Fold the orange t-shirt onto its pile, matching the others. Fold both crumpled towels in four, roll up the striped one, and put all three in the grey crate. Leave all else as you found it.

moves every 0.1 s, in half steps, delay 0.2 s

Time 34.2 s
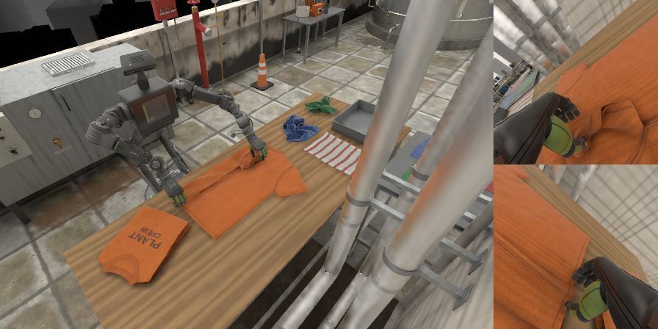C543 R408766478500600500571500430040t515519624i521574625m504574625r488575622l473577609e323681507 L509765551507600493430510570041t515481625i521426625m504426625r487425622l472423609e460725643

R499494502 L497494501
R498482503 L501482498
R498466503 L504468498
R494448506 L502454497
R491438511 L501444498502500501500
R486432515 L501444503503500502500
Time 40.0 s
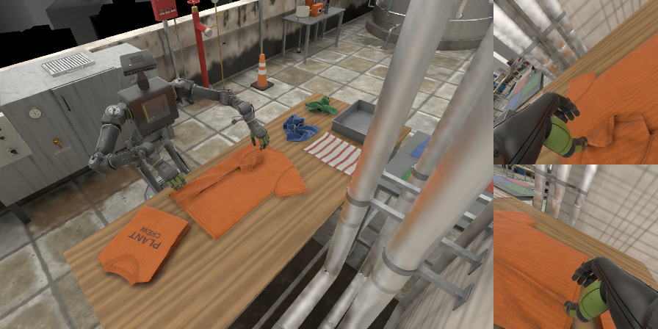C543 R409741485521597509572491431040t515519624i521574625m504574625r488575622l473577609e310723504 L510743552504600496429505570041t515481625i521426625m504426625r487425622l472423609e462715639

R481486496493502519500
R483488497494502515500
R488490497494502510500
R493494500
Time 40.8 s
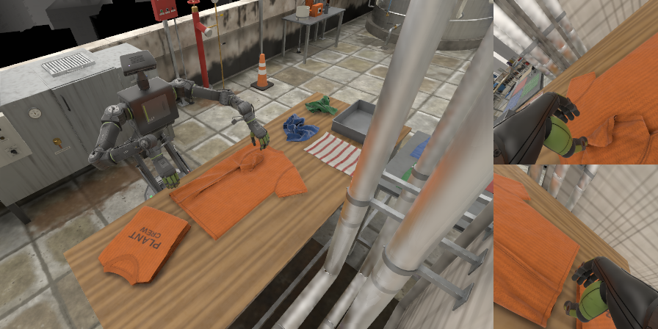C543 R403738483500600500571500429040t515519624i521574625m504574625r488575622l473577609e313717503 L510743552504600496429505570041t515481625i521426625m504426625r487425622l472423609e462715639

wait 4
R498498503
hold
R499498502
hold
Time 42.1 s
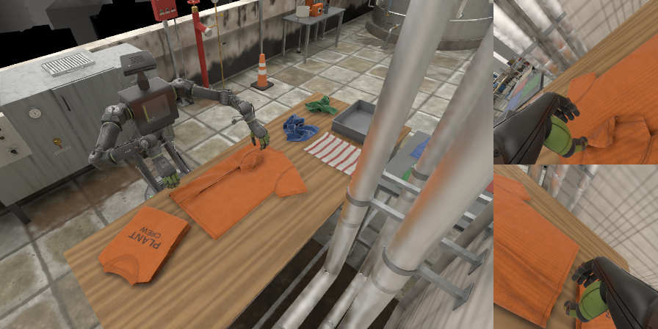C543 R404738482501600500571499429040t515519624i521574625m504574625r488575622l473577609e315717501 L511742551504600496429505570041t515481625i521426625m504426625r487425622l472423609e464715637

B539502500
B545503501
B549502501
B552502500
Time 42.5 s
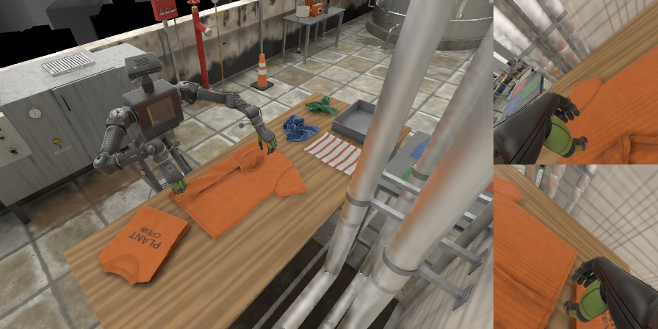C543 R417738471500600500571500430040t515519624i521574625m504574625r488575622l473577609e328717490 L524743540504600496429505570041t515481625i521426625m504426625r487425622l472423609e476715626

B554503500
B555503500
B554502501
B552502501
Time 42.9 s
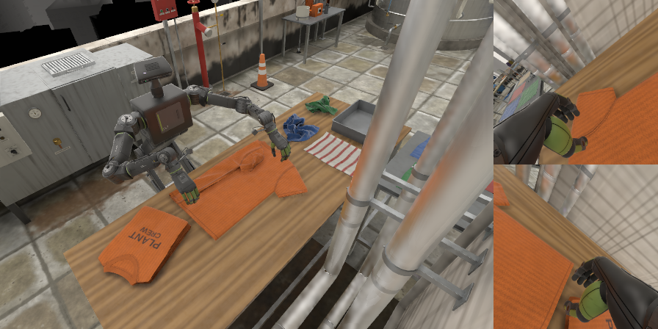C543 R434738455500600500571500430040t515519624i521574625m504574625r488575622l473577609e345717474 L542743524504600496429505570041t515481625i521426625m504426625r487425622l472423609e493715611

B549502500
B543502500
B537502500
R495496504500500500500 B530502500
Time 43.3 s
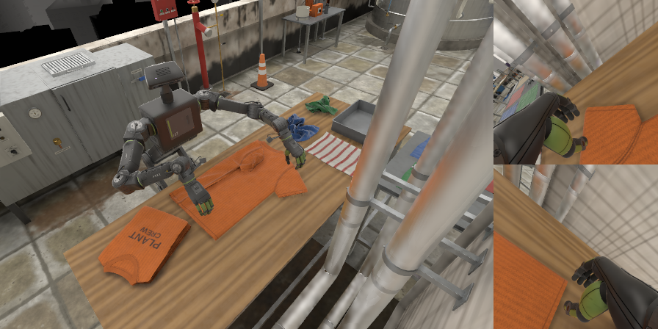C543 R449739442500600500571500430040t515519624i521574625m504574625r488575622l473577609e357717463 L556743511503600497429505570041t515481625i521426625m504426625r487425622l472423609e506715600

B522501500
R498496503 B513500500
hold
hold
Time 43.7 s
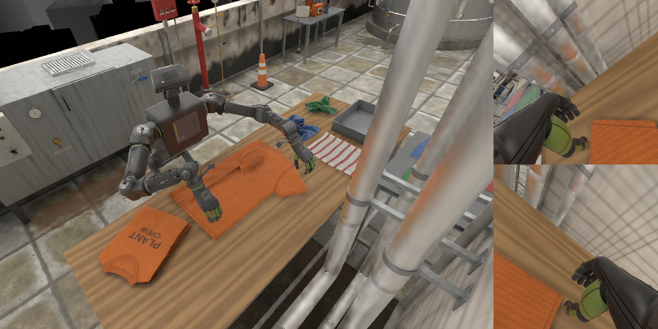C543 R458739433500600500571500430040t515519624i521574625m504574625r488575622l473577609e368717453 L566743503503600497429505570041t515481625i521426625m504426625r487425622l472423609e517715590

hold
hold
hold
hold
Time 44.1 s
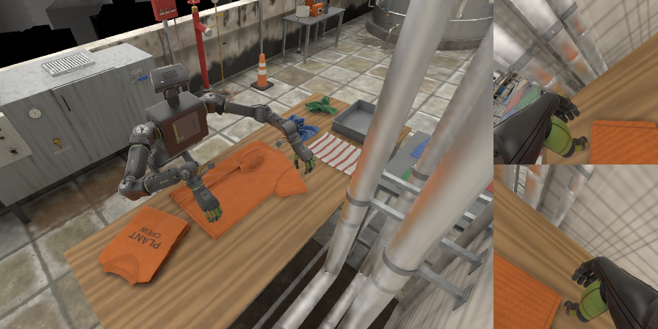C543 R458738434500600500571500430040t515519624i521574625m504574625r488575622l473577609e368717453 L565743503504600496429505570041t515481625i521426625m504426625r487425622l472423609e516715590

hold
hold
hold
hold
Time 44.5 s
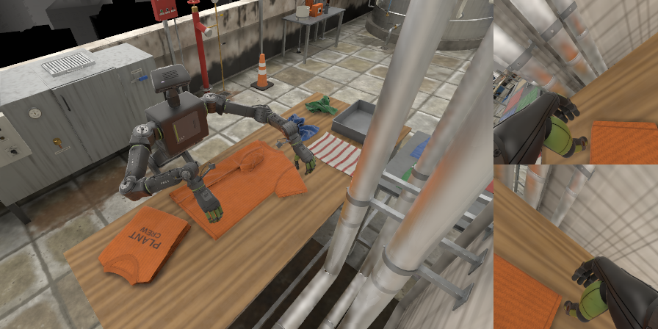C543 R458738434500600500571500430040t515519624i521574625m504574625r488575622l473577609e369717453 L565743503504600496429505570041t515481625i521426625m504426625r487425622l472423609e516715589

E503502
E518511
E541525
E556534
E552531
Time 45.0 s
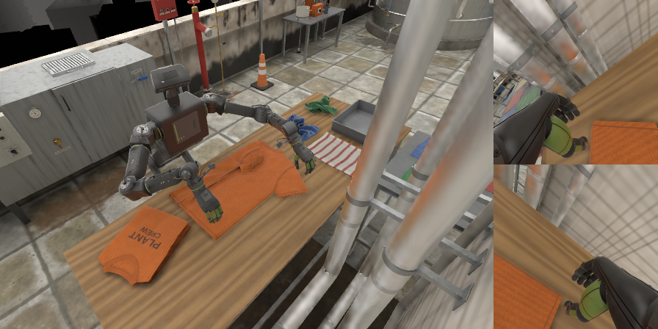C543 R458738434500600500571500430040t515519624i521574625m504574625r488575622l473577609e369717453 L565743503504600496429505570041t515481625i521426625m504426625r487425622l472423609e516715589

hold
hold
hold
hold
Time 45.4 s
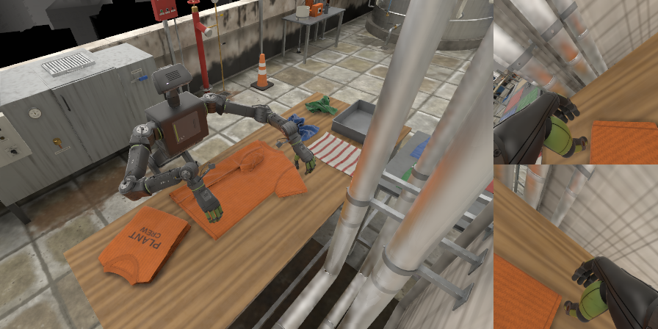C543 R458738434500600500571500430040t515519624i521574625m504574625r488575622l473577609e369717453 L565743503504600496429505570041t515481625i521426625m504426625r487425622l472423609e516715589

hold
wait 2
R499510499 L499506499
R497524494 L497514494501500501500
R496540490 L496528490
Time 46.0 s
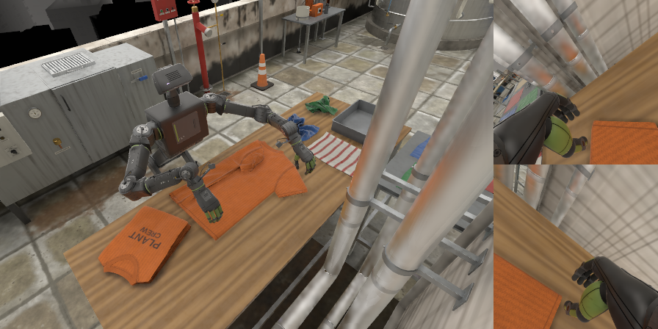C543 R458738434500600500571500430040t515519624i521574625m504574625r488575622l473577609e369717453 L565743503504600496429505570041t515481625i521426625m504426625r487425622l472423609e516715589

R496548487 L497536489501500501500
R496554487 L497540489503500503500
R496554490 L499542490
R496554493 L499546493501500501500
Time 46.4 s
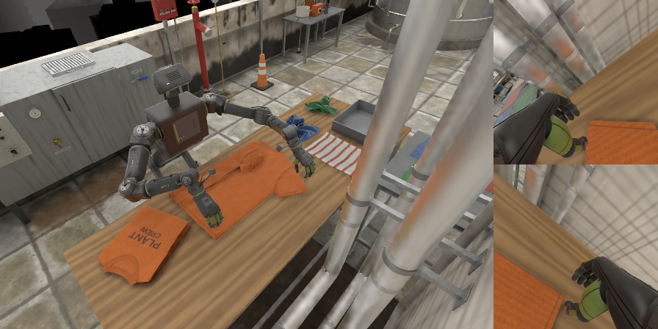C543 R458748431500600500571500430040t515519624i521574625m504574625r488575622l473577609e366722453 L565750500502600498429503570041t515481625i521426625m504426625r487425622l472423609e515718586

R497554494 L500546494501502501500
R499554499 L500548497
R499552501 L500548497501500501500
R499542501 L500540500
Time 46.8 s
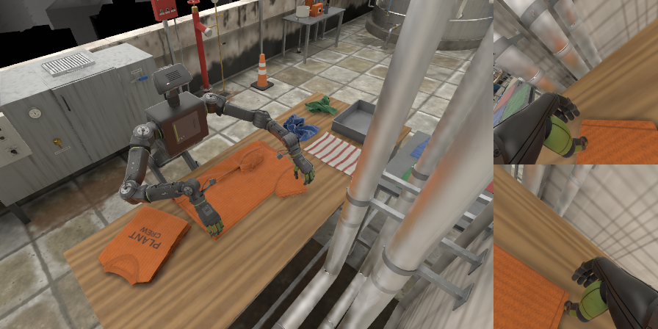C543 R457760429500600500571500430040t515519624i521574625m504574625r488575622l473577609e365727455 L565761498501600499429501571041t515481625i521426625m504426625r487425622l472423609e514722584

R499530501 L499528501
R499514501 L499514501
hold
hold
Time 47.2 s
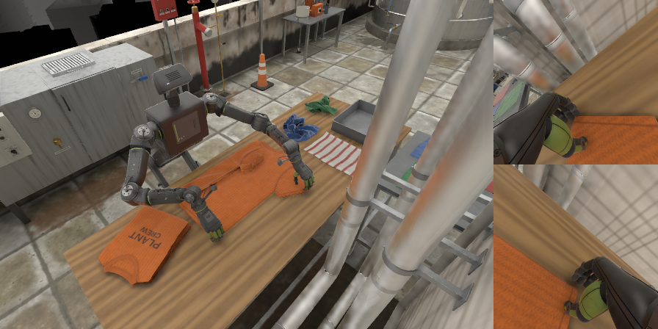C543 R457769429500600500571500430040t515519624i521574625m504574625r488575622l473577609e364731456 L565769498500600500429500571041t515481625i521426625m504426625r487425622l472423609e512725583

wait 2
R499504501 L500504503
R499512501 L500512503
R500516503e503500500 L497516503
R500514503 L499514501
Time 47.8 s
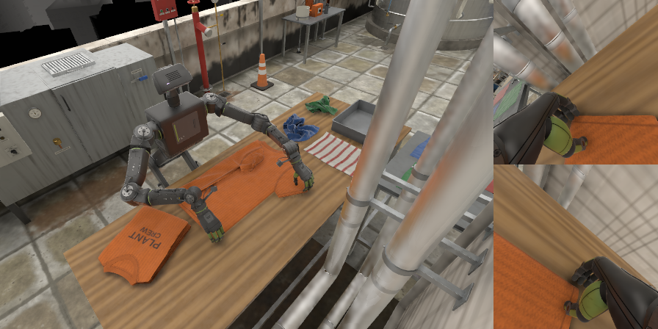C543 R457770429500600500571500430040t515519624i521574625m504574625r488575622l473577609e364731456 L565770498500600500429500571041t515481625i521426625m504426625r487425622l472423609e512726583

R499508501 L499508501
Rt501501500
hold
hold
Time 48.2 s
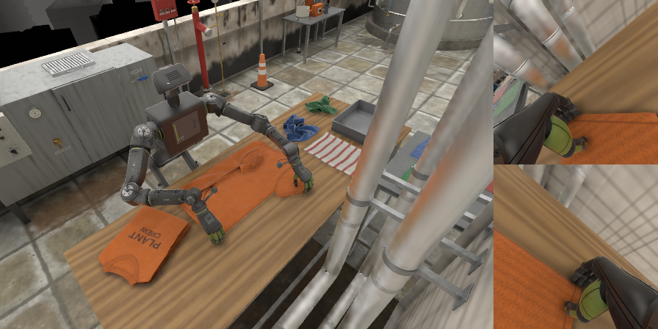C543 R457772429500600500571500430040t514519624i521574625m504574625r488575622l473577609e364731456 L565772498500600500429500571040t515481625i521426625m504426625r487425622l472423609e512727582

R499504501 Lt501499499
R499502501
Lt501499500m500500501
Rt501501500
hold
Rt502502500 Li499500500
Lm500499500
R499502501
Rt501502500r500497500l500496500 Lt500499500m501500500r500504500l500504500
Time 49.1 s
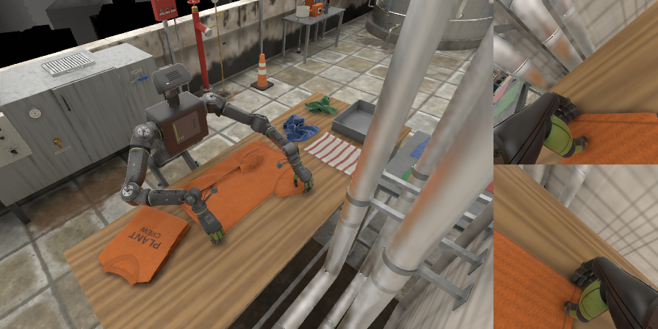C543 R457772429500600500571500430041t515519624i521574625m504574625r488575622l473577609e364731456 L565773498500600500429500571040t515481624i520426625m504426625r487425622l472423609e512726582

Rt501506500i500498500m500499500r500495500l500494500 Lt501492499i500503500m500502500r500506500l500506500
Rt500501500i500501500m499500500r500498500l500498500 Lt501486497i500507499m500504499
Rt500507499i500497500m500498500r500497500l500497500 Lt501482496i500509498m500505499
Rt500502500m500497500r500501500l500501500 Lt501486497i500508499m500505499r500503500l501503500
Rt501508499i500497500m500498500r500498500l500498500 Lt500493499m500504500r500503500l500504500
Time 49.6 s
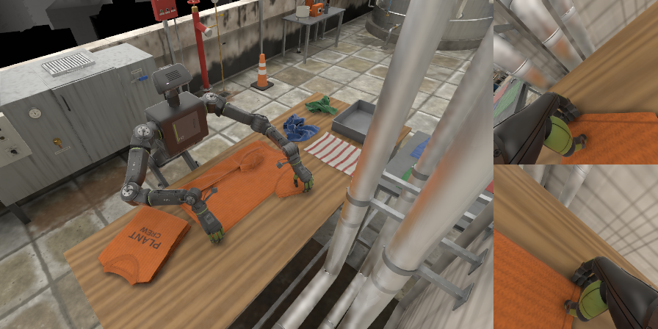C543 R457772429500600500571500430038t515521624i521574625m504574625r488571622l473573609e364731456 L565773498500600500429500571031t516475623i520429625m504428625r487431622l472428609e512727582

Rt500502500i500497500m500497500r500499500l500499500 Lt500498500m500504500r500504500l500504500
Rt501509498i500496499r500496500l500496500 Lt499502501r500504500l500504500
Rt502519495i500490498m500494498r500496500l500496500 Lt499504502m500502501r500504500l500504500
Rt502524493i499489497m500494498 Lt499505502i501499501m500500501
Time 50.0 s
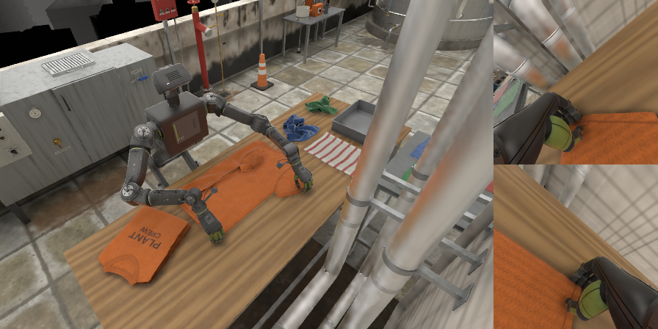C543 R457772429500600500571500430031t515524624i521570625m504570625r488569622l473571609e364731456 L565773498500600500429500571011t516462621i520436624m504435624r487435622l472433609e512727582

Rt501514496i500493499r500497500l500497500 Lt500505502m500500501r500502500l500502500
Rt500501500i500498500m500498500r500496500l500496500 Lm500500501r500502500l500502500
Rt499495503i500500501m500499501r500498500l500498500 Lt500503501r500501500l500501500
Rt499491503i500503501m500501501r500501500l500501500 Lt500504501i500499501m500499501r500498500l500497500
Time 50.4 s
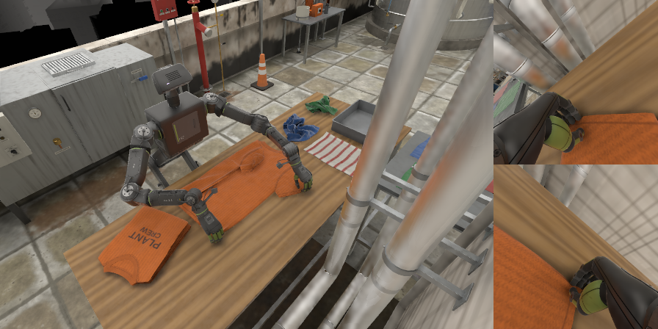C543 R457772429500600500571500430003t517544619i521560623m504565623r488565622l472567609e364731456 L565773498500600500429500571015t515466623i521436625m504436624r487438622l472436609e512727583

Rt498485504i500506502m500502501r500503500l500503500 Lr500496500l500496500
Rt498485504 Lt500504501r500496500l500496500
Rt499496502i500502501r500496500l500496500 Lt500499500i500502499m500501500r500504500l500504500
Rt501508499i500496499m500498500 Lt500494499i500504499
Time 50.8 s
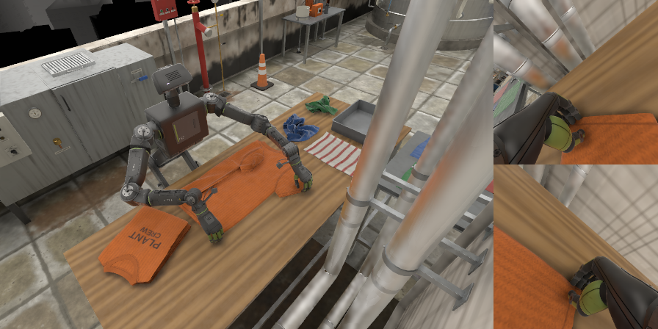C543 R457772429500600500571500430013t516536622i521563624m504565624r488565622l472567609e364731456 L565773498500600500429500571018t515468624i521435626m504436625r487437622l472435609e512727583

Rt502517495i500492498m500496499 Lt501491498i500505499m500502500
Rt500501500i500499500m500500501
Rt500502500i500498500m500499500r500498500l500499500 Lt501490497i499506498m500503499r500501500l501501500
Rt501508497i500494498m500497499l500498500 Lt501491497i499506498m500503499r500501500l501502500
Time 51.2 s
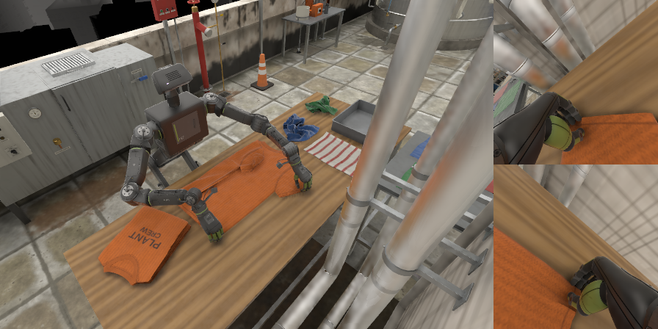C543 R457772429500600500571500430009t516539622i521561624m504564624r488561622l472563609e364731456 L565773498500600500429500571011t516464623i521438625m504437625r487441622l472438609e512727583

Rt502519492i499488496m500494498 Lt501485494i499509497m500505499
Rt502520491i499489496m500493498r500499500l500498500 Lt502483492i500510497m500506499r500502500
Ri499489496r500498500 Lt502483492i500511496m500505499l500501500
Rt503517492i500487496m501496499l500498500 Li500512496m500504499r500502500l500502500
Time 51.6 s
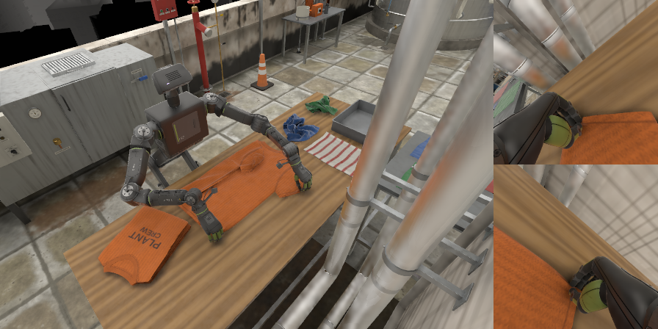C543 R457772429500600500571500430000t516545620i520558624m504560624r488559622l472561609e364731456 L565773498500600500429500571000t516452619i520444623m504442623r487442622l473440609e512727583

Ri500486495m501495498r500498500 Lt503487494m500504499r500502500l500503500
Rt503517491i500485495r500498500l500498500 Lt503486493i499513495r500502500
Rt503517491m500494498r500498500 Lt503485493i498513495m500504499r500503500l500502500
Li498514495m500505499l500502500
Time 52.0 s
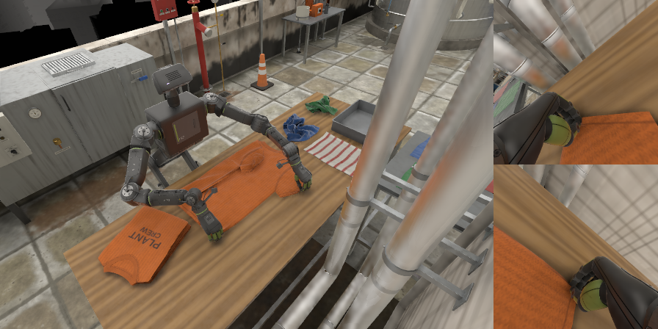C543 R457772429500600500571500430000t516547620i521559625m504558624r488557622l472559609e364731456 L565773498500600500429500571000t516450619i522444624m504445623r487444622l473443609e512727583

Rt502517492i499485494r500499500l500499500 Lt503485492
Rr500499500 Lt503484492i499515494m501505498r500502500l500502500
Rt502517492i498484494m500495498r500499500l500498500 Li499515494m501505498
Rm500494498r500499500 Lt503483491
Rr500499500 Li500516494l500501500
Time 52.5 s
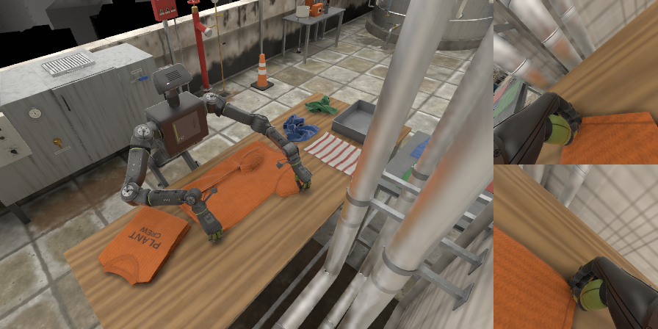C543 R457772429500600500571500430000t516549620i521559625m504557624r488555622l472556609e364731456 L565773498500600500429500571000t515450620i520444625m504446624r487448622l473446609e512727583

Rt503518491i499483493r500499500
Rm501494497r500499500l501499500 Lt503482491r500501500
Rm501493497r500499500 Lm500506497
R499498501 L499496501l500501500
R499494501r500499500 L499490501t503482490i498516493
R499488501i498482493 L499480501r500501500
R497482503 L497470503t504482490
